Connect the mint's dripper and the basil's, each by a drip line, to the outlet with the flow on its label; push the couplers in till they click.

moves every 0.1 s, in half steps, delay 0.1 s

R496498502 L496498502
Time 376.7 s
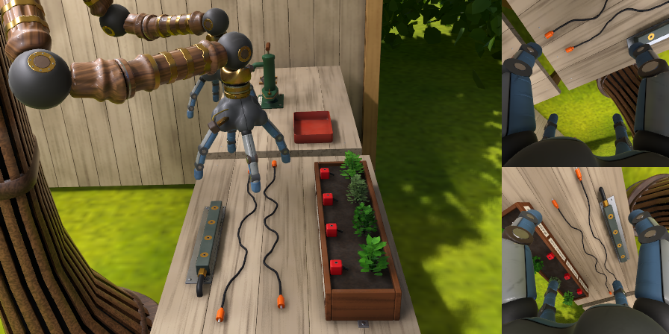C527 R483656553500600500472500596196t500390679i609500679m500609679r391500679e395577497 L464668681500600500528500404196t500610679i610500679m500390679r390500679e374603734

Ri503500499r497500499
Ri513500494r487500494
R498498500i523500489r477500489
Ri526500486r474500486
Ri522500486r478500486
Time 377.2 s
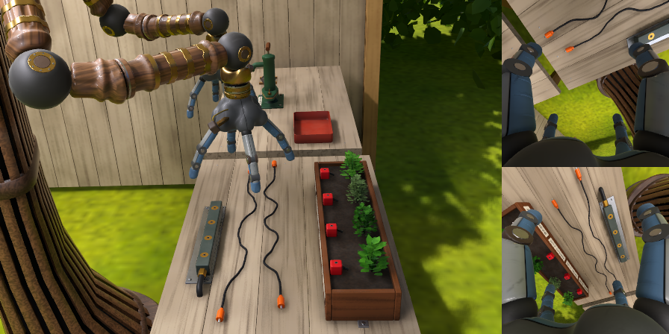C527 R483656553500600500472500596196t500390679i630500669m500609679r370500669e395577497 L464668681500600500528500404196t500610679i610500679m500390679r390500679e374603734

Ri515500488r485500488
hold
Ri505500496r495500496
hold
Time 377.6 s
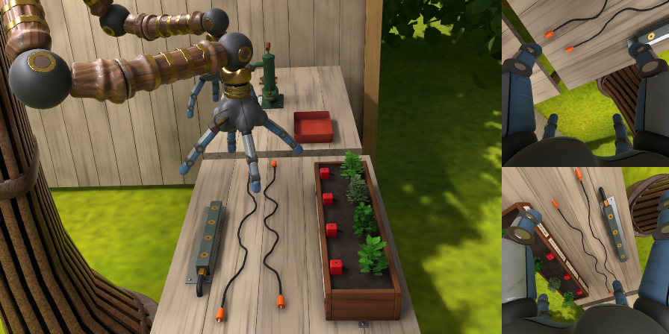C527 R483656553500600500472500596196t500390679i645500658m500609679r355500658e395577497 L464668681500600500528500404196t500610679i610500679m500390679r390500679e374603734

R496496502 L498498500
Re506506499 Le508504501
R498496500e506512497 Le508512503
Re508516495 Le508518503
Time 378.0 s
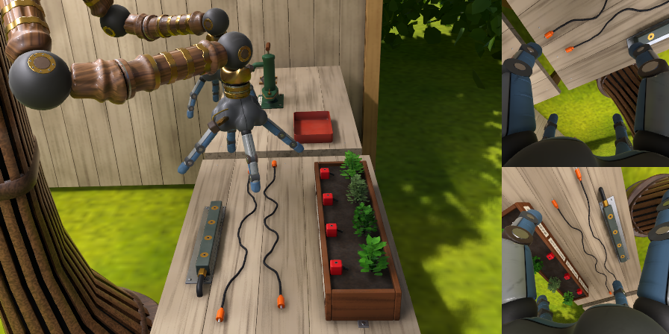C527 R483656553500600500472500596196t500390679i646500657m500609679r354500658e395579496 L464668681500600500528500404196t500610679i610500679m500390679r390500679e374604734

Re510518495 L498496502e510522505
Re510524495 Le513526507
Re510526495 Le513528507
Re511524493 Le514528505
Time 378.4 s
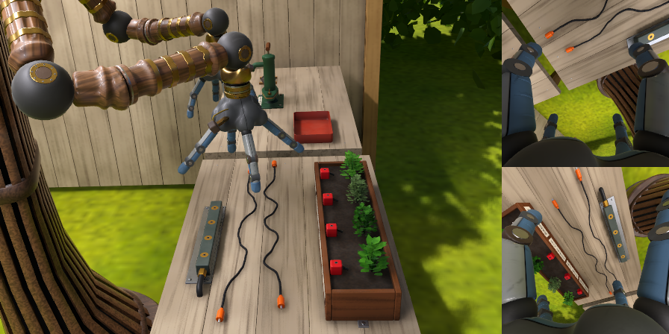C527 R483656553500600500472500596196t500390679i646500658m500609679r354500658e396584495 L465668681500600500528500404196t500610679i610500679m500390679r390500679e376610736

Re511524493 Le514528505
Re512524495 L496500502e514526505
R496498502e512522497 Le514522505
Re510518497 Le512518505
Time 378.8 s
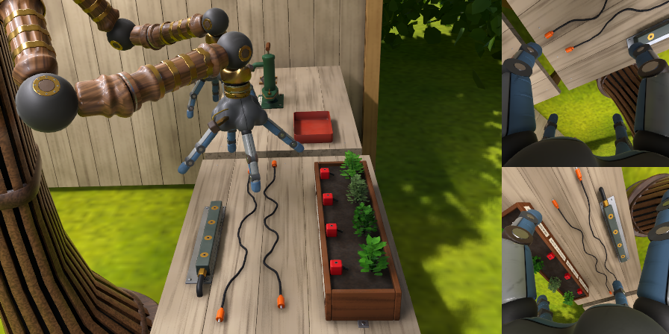C527 R483656553500600500472500596196t500390679i646500658m500609679r354500658e397589493 L464668681500600500528500404196t500610679i610500679m500390679r390500679e378617737

Re510512499 Le510512503
R498500502
hold
hold
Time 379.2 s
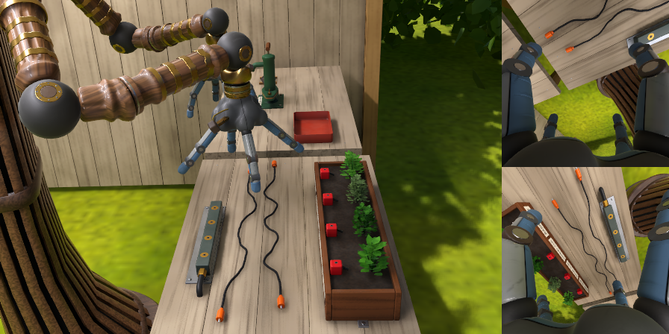C527 R483656553500600500472500596196t500390679i646500658m500609679r354500658e398590492 L464668681500600500528500404196t500610679i610500679m500390679r390500679e379619737

R496498502
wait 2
R478504506500496502500t500504500m500497500 L498500524500496500500
R455512512498492504500t500509500m500491500 L500500550500490500500
R433516518499486508500t500512500m500488500 L500500566500486500500
